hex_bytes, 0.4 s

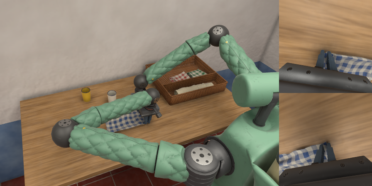R 34 1005 1081, -1 100 -6, 94 3 35, 11. L 82 1005 973, -6 100 3, -93 -5 -36, 10. Base. Camera 1019, 2 63 78, 100 -4 0

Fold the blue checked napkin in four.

7FD7CE80E81D804800F367FE83080280A800800F40800800800
